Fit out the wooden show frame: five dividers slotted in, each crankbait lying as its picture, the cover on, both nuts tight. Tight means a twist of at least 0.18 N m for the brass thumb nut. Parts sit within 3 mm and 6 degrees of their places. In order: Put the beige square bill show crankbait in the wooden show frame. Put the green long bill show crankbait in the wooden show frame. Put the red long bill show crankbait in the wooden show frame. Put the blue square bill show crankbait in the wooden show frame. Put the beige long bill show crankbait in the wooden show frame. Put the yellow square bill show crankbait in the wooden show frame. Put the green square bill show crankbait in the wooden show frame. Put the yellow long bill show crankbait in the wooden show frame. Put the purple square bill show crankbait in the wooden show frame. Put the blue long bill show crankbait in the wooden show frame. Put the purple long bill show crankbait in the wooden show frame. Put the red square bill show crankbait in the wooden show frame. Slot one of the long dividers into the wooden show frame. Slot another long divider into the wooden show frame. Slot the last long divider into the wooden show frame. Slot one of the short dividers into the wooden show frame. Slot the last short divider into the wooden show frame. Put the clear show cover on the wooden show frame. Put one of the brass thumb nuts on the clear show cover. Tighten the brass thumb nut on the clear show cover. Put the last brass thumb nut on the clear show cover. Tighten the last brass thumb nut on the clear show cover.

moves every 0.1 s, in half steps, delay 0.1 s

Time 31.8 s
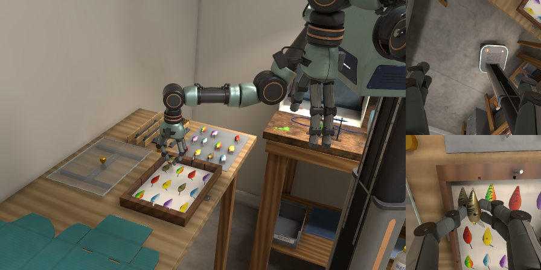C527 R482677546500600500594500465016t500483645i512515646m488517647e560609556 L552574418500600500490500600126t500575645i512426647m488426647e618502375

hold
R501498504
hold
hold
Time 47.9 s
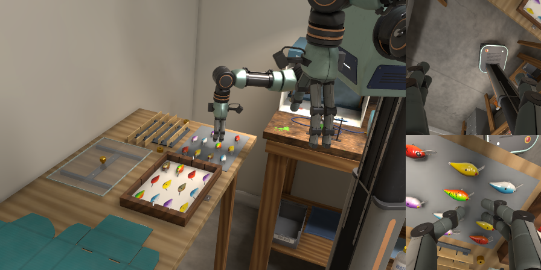C527 R524672586500600500512500401023t500479645i512520647m488520647e602612598 L552574418500600500490500600126t500575645i512426647m488426647e618502375

R560498567500404500500
R557498565500406500500
R555500564500410500500
R552500558498418500500
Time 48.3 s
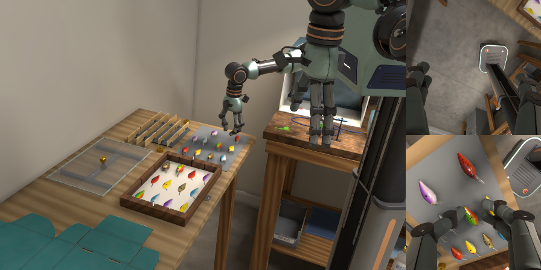C527 R537671600499600500573501432023t500479645i512520647m488520647e610596620 L552574418500600500490500600126t500575645i512426647m488426647e618502375

R544506550498430500500
R533516536500446500500
R519528520500468500500
R510532508500488500500
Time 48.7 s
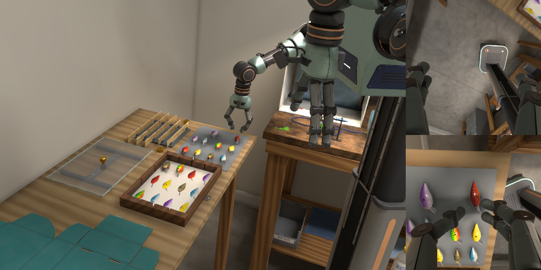C527 R545674610499600499596500473023t500479645i512520647m488520647e612579633 L552574418500600500490500600126t500575645i512426647m488426647e618502375

R504522501
hold
hold
hold
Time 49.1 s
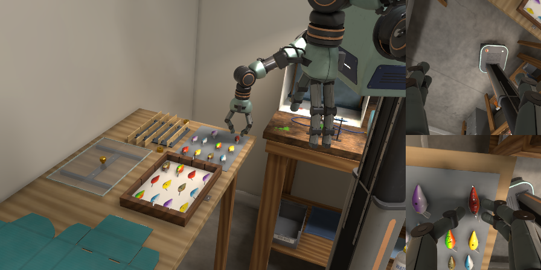C527 R545678611500600499597500476023t500479645i512520647m488520647e614584629 L552574418500600500490500600126t500575645i512426647m488426647e618502375

hold
hold
hold
R502498498
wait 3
R503516503500496500500
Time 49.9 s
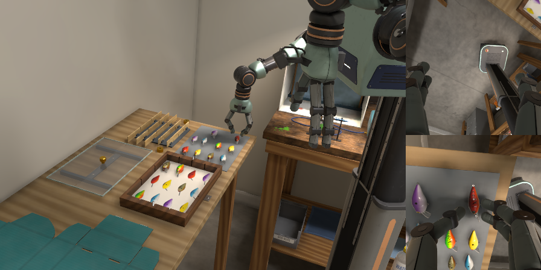C527 R545678610500600499597500476023t500479645i512520647m488520647e614584629 L552574418500600500490500600126t500575645i512426647m488426647e618502375

R503530505502492500500
R502530502
R504520499
R502510500
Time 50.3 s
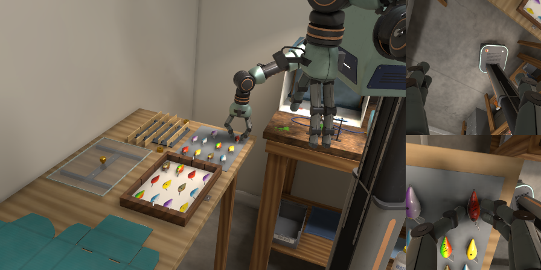C527 R545684611500600500598500479023t500479645i512520647m488520647e615589625 L552574418500600500490500600126t500575645i512426647m488426647e618502375

hold
hold
Rt500504500i500495500m500496500
Rt500505500m500495500
Rt500505500i500495500m500495500
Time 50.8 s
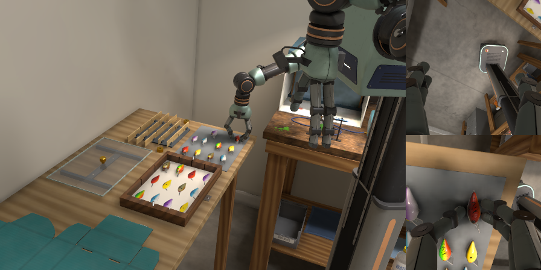C527 R545685611500600500598500479022t500480645i512519647m488519647e616591624 L552574418500600500490500600126t500575645i512426647m488426647e618502375

Rt500505500i500494500m500495500
Rt500501500i500499500m500499500
Rt500506497i500496498m500496498
Rt500511495i500493496m500492496
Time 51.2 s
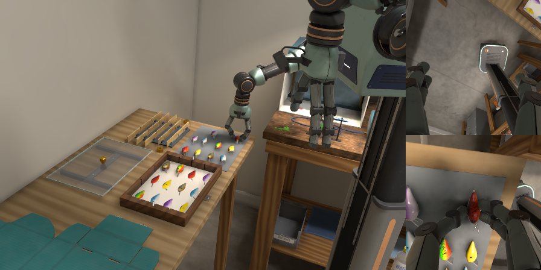C527 R545685611500600500598500479016t500483646i512515647m488516647e615591624 L552574418500600500490500600126t500575645i512426647m488426647e618502375

Rt500514494i500490496m500490496
R502498500
hold
hold
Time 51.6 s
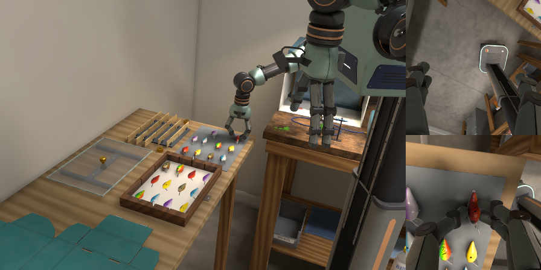C527 R545685611500600500598500479013t500484645i512514646m488515646e616591624 L552574418500600500490500600126t500575645i512426647m488426647e618502375

R500478498
R497452497
R492428493
R492414490
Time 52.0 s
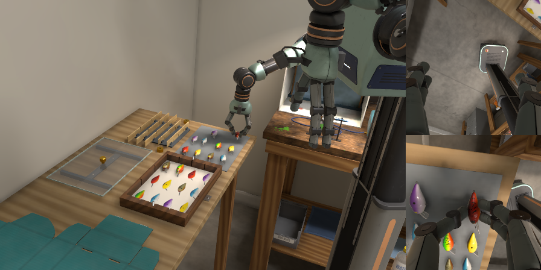C527 R545678610500600500598500479013t500484645i512514646m488515646e615586627 L552574418500600500490500600126t500575645i512426647m488426647e618502375

R494422489
R496444493
R499470494
hold
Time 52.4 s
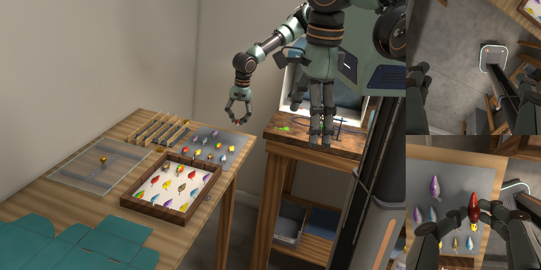C527 R543664609500600501598500479013t500484645i512514646m488515646e604566640 L552574418500600500490500600126t500575645i512426647m488426647e618502375

R502498500
hold
hold
B501508500
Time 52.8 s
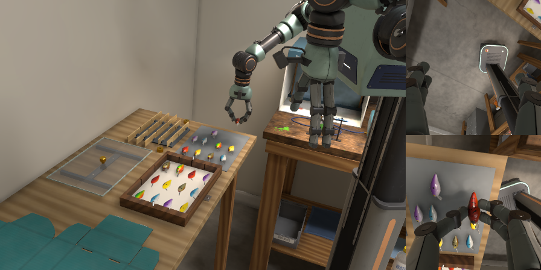C527 R543663608500600500598500479013t500484645i512514646m488515646e603563641 L552574418500600500490500600126t500575645i512426647m488426647e618502375

B502522500
B504538500
B505549501
B505553501
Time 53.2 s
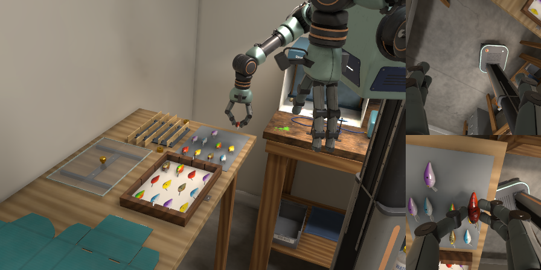C527 R543664599500600499598500479013t500484645i512514646m488515646e603563632 L552573410500600499490501600126t500575645i512426647m488426647e618503366

B505551501
B505543500
B503529500
B501512500
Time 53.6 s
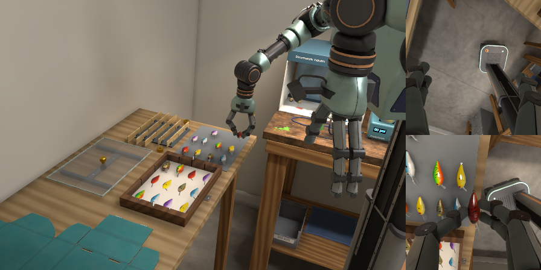C527 R543662574500600501598500479013t500484645i512514646m488515646e602563610 L553575383500600501490499600126t500575645i512426647m488426647e618502345

hold
hold
hold
hold
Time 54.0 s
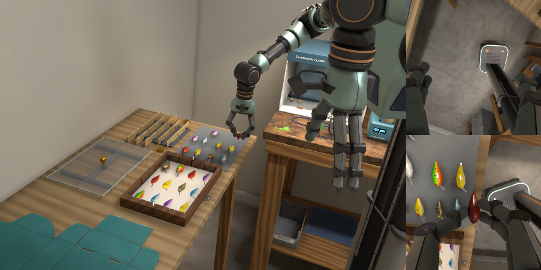C527 R543664577500600500598500479013t500484645i512514646m488515646e602563608 L553574387500600499490501600126t500575645i512426647m488426647e618501342

hold
hold
hold
hold
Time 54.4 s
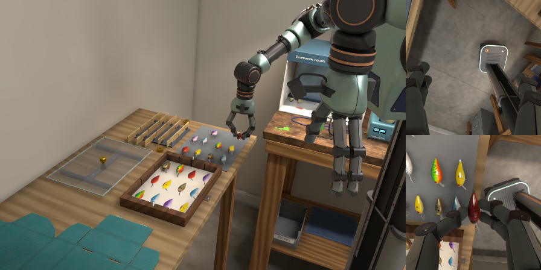C527 R543663574500600500598500479013t500484645i512514646m488515646e602563608 L552574384500600500490500599126t500575645i512426647m488426647e618502342

hold
R487502495
R467502479500502500500
R451504462
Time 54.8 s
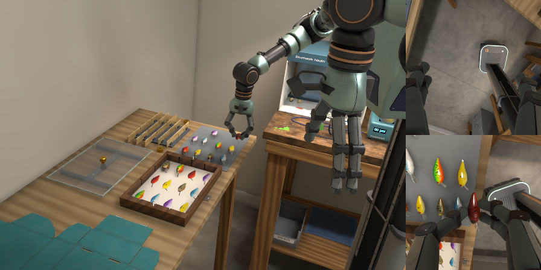C527 R540664574500600500598500479013t500484645i512514646m488515646e604567606 L552574385500600500490500600126t500575645i512426647m488426647e618502342

R441506454500502500500
R431506450500504502500
R416510445502504502500
R407512439502504500500
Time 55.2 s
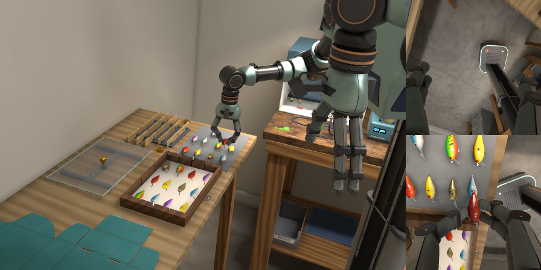C527 R527665564500600500597500477013t500484645i512514646m488515646e605596588 L553574384500600500490500600126t500575645i512426647m488426647e618502342

R399512430500506500500
R396510429500506500500
R396510429500504500500
R399510430500504502500
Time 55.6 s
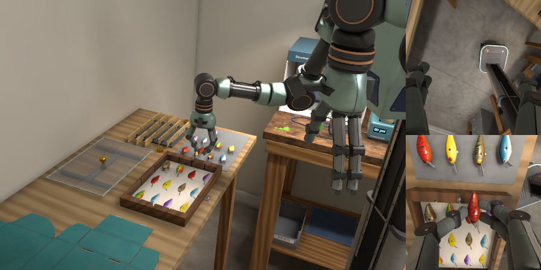C527 R504668549501600500596499473013t500484645i512514646m488515646e586613559 L552574385500600500490500600126t500575645i512426647m488426647e618502342

R397510431500506502500
R397512433500506502500
R407514439500504502500
R423520449500504502500
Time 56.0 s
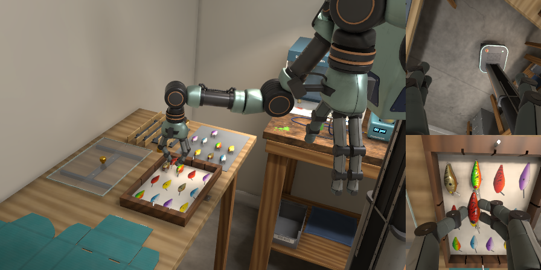C527 R482671533501600500595499470013t500484645i512514646m488515646e564611539 L552574384500600500490500600126t500575645i512426647m488426647e618502341

R455528471
R483532489
R500520500
hold
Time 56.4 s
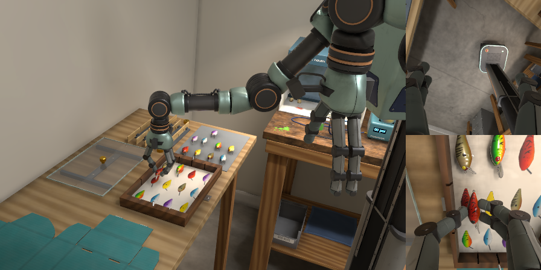C527 R473677527501600500595499468013t500484645i512514646m488515646e552604532 L552574384500600500490500600126t500575645i512426647m488426647e618502341

hold
hold
R500518500
R502534498500498500500
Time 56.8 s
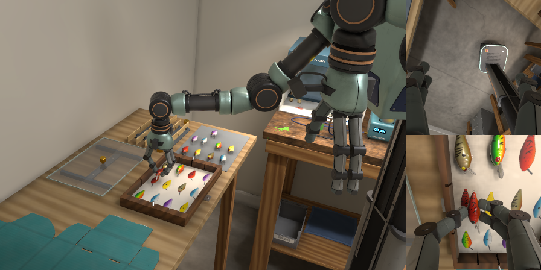C527 R473677527500600500595500468013t500484645i512514646m488515646e552604532 L553574385500600500490500600126t500575645i512426647m488426647e618502341

R503530497500496500500
R502514500t500509497i500493498m500493498
R502504502t500503499i500498499m500497499
R502500502t500499500i500501500m500501500
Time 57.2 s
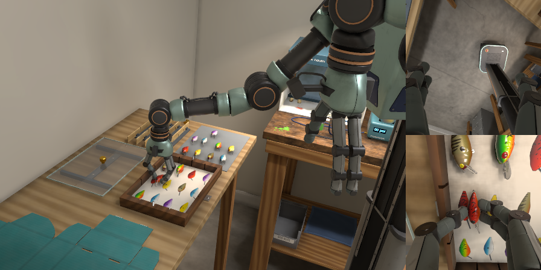C527 R473683526500600500595500470014t500484645i512514646m488516646e550603531 L552574384500600500490500600126t500575645i512426647m488426647e618502341

Rt500498500i500502500m500502500
Rt500497500i500503500m500503500
hold
hold
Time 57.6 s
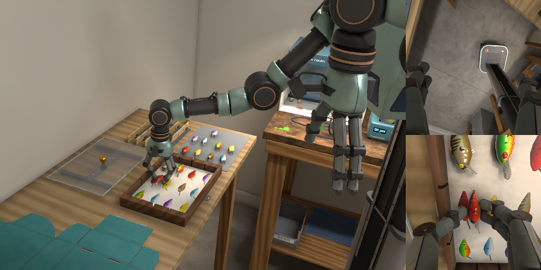C527 R473683526500600500595500470018t500482645i512517647m488518646e550603531 L552574384500600500490500600126t500575645i512426647m488426647e618502341

Rt500498500
R500498502500500502500t500498500
R502496502503500512500
R504492499507498521500t500497500
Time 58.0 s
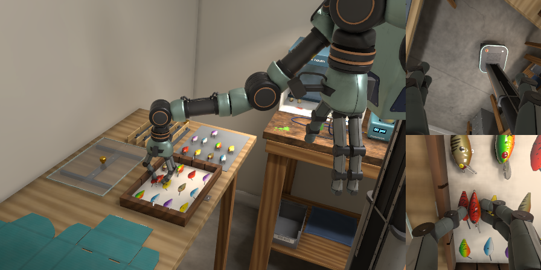C527 R473683526498600500595502470020t500481645i512518647m488519647e550603531 L552574384500600500490500600126t500575645i512426647m488426647e618502341

R510488498511496532500t500498500i500501500
R512484497514496544500
R514486497514496546500
R510486498513496542500i500501500
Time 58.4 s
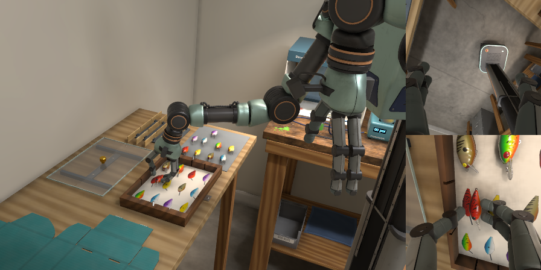C527 R474681526472596508592529473023t500479645i512519647m488519647e566613529 L552574385500600500490500600126t500575645i512426647m488426647e618502341

R500490502508496529500
R493496504503498516500
R487500507
R487502507500500502500
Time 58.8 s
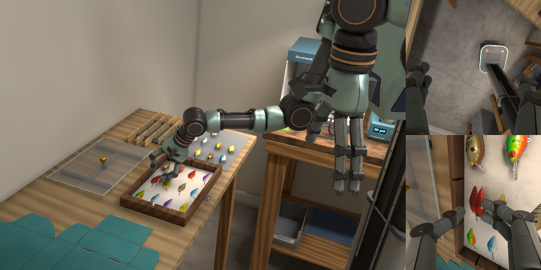C527 R473679526455588512585547477023t500479645i512519647m488519647e578617528 L553574384500600500490500600126t500575645i512426647m488426647e618502341

R486500509
R490500508
hold
hold
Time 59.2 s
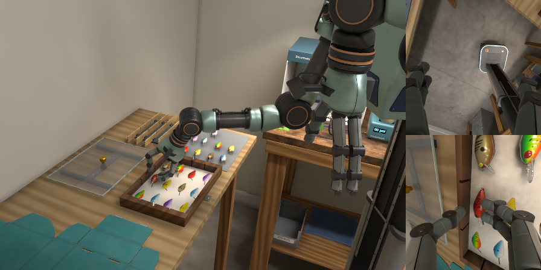C527 R470679527454588512585547477023t500479645i512519647m488519647e576616528 L552574384500600500490500600126t500575645i512426647m488426647e618502341

R506492499499500496500
R509484496498500490500
R507474496493500479500
R506466499492500471500
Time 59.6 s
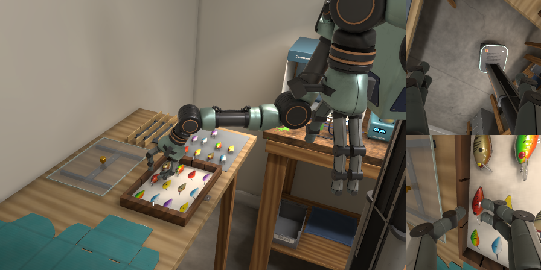C527 R471678527459591511587542477023t500479645i512519647m488519647e575616528 L553574384500600500490500600126t500575645i512426647m488426647e618502341

R502468502492500473500
R502478502493500479500
hold
R504496501
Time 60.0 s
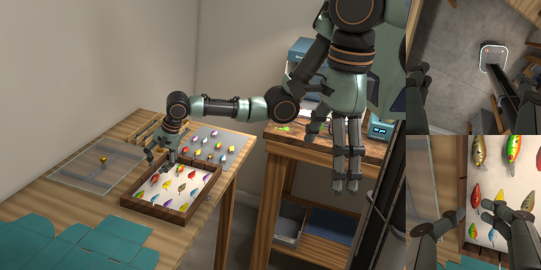C527 R472672526476597506594525475023t500479645i512519647m488519647e566612530 L552574384500600500490500600126t500575645i512426647m488426647e618502341

hold
R502496502500500500500
hold
R500498502500502500500t500499500i500502500m500502500
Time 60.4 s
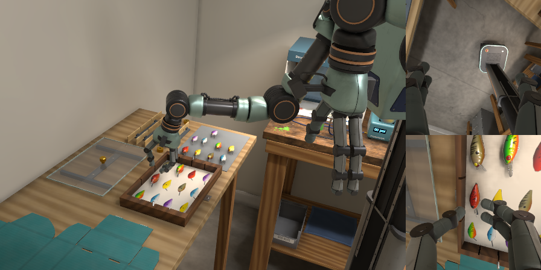C527 R472672526476597506594525475023t500479645i512519647m488519647e566612530 L553574384500600500490500600126t500575645i512426647m488426647e618502341

R508500507500510500500
R517498511498522498500
R529498518498540498500
R539498526497556497500
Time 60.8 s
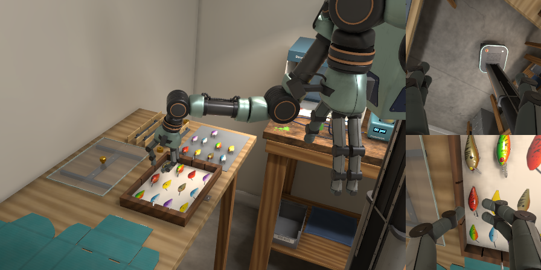C527 R474672528478597508590524464026t500478645i512521647m488521647e566613530 L552574384500600500490500600126t500575645i512426647m488426647e618502341

R549500536495572495500
R557498543495588495500
R561500546495594495500
R564498547493600495500
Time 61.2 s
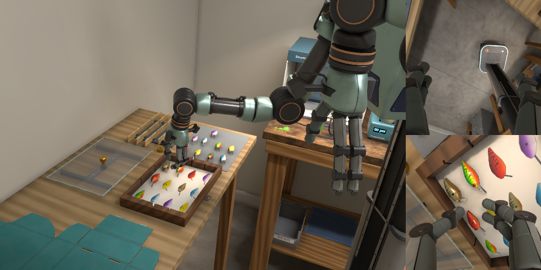C527 R485672536488598515557519420026t500478645i512521647m488521647e571614533 L552574384500600500490500600126t500575645i512426647m488426647e618502341

R564498547493600497500
R563498545492598500500
R564500547492598502500
R564500549492598502500
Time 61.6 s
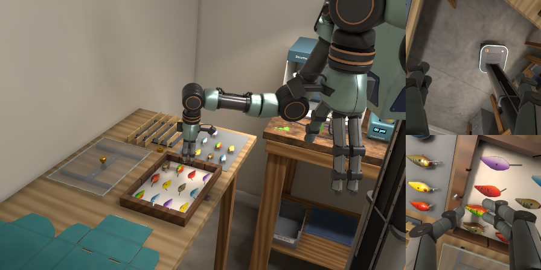C527 R498672546500599513488513402026t500478645i512521647m488521647e577616542 L552574384500600500490500600126t500575645i512426647m488426647e618502341

R566498549492600502500
R566498547493600504500
R566498549495600505500
R566498547495600507500
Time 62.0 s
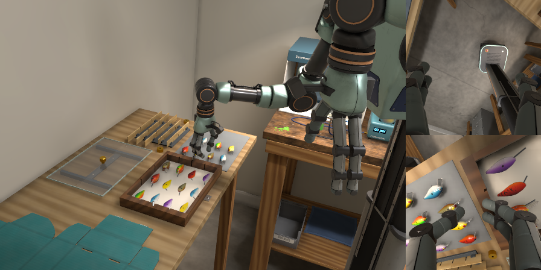C527 R512672556505600506425508434026t500478645i512521647m488521647e587614558 L552574385500600500490500600126t500575645i512426647m488426647e618502341

R563498545498598509500
R560500542497592507500
R551504536497578505500
R541512528497562505500
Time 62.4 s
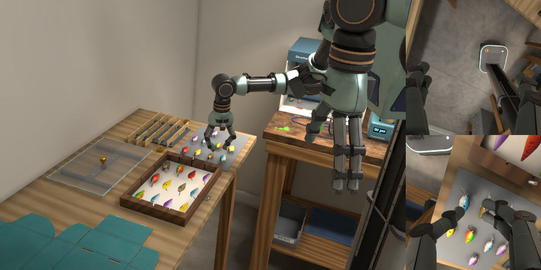C527 R525672566502600501400502498026t500478645i512521647m488521647e600605577 L553574385500600500490500600126t500575645i512426647m488426647e618502341

R524524517499538504500
R512534508500516502500
R504526501
hold
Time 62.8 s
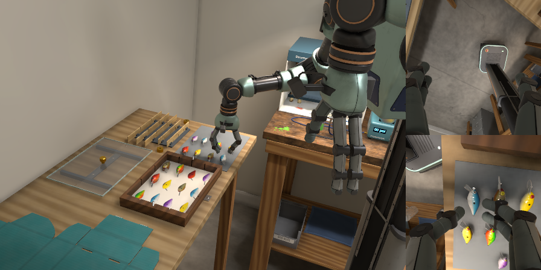C527 R529678569500600500402500522026t500478645i512521647m488521647e606601582 L553574385500600500490500600126t500575645i512426647m488426647e618502342

R502498500500500500500
R502498500
R502502500
R502514498500502500500
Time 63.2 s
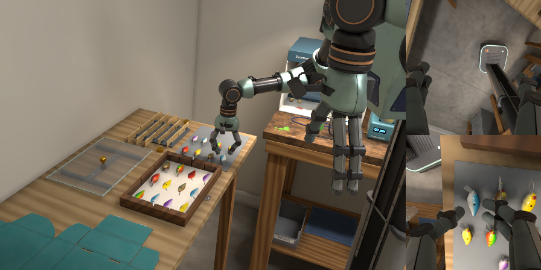C527 R529678569500600500402500522026t500478645i512521647m488521647e606602581 L552574385500600500490500600126t500575645i512426647m488426647e618502342

R501528496498504500500
R502528498
R502520500
hold
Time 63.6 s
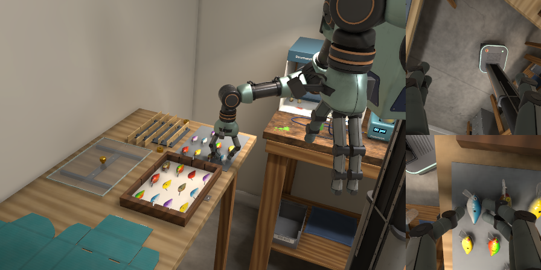C527 R529684568500600499403501523026t500478645i512521647m488521647e605604578 L552574385500600500490500600126t500575645i512426647m488426647e618502342

R502502502
hold
Rt500504500i500495500m500495500
hold
Ri500495500m500495500
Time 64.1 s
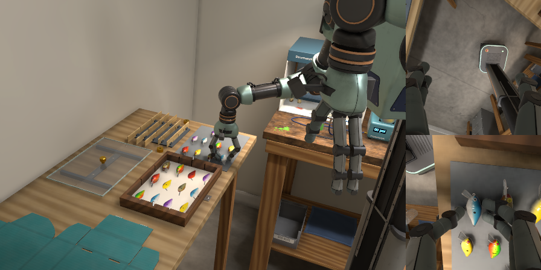C527 R529684568500600499403500523025t500479645i512521647m488520647e605605577 L553574385500600500490500600126t500575645i512426647m488426647e618502342

Rt500504500i500495500m500495500
Rt500499500i500495500m500495500
Rt500503499i500497499m500498499
Rt500508497i500494497m500495497
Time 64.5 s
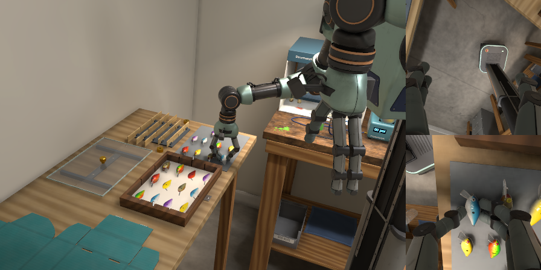C527 R529684568500600500403500523018t500481646i512516647m488515647e605605577 L552574385500600500490500600126t500575645i512426647m488426647e618502342

Rt500514495i500492496m500493496
Rm500492497
Ri500491497m500492497
hold
Rm500491497
hold
R502488500
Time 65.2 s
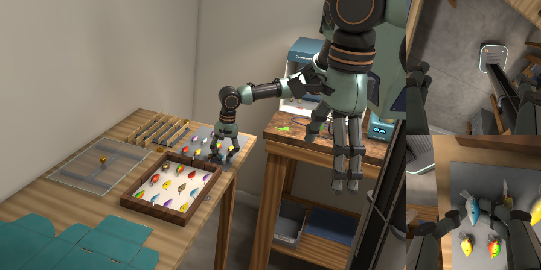C527 R529684568500600499403500523015t500483645i512515646m488515646e605605577 L552574385500600500490500600126t500575645i512426647m488426647e618502342

R502468500
R496448491500502502500
R486438472
R471448441500502500500
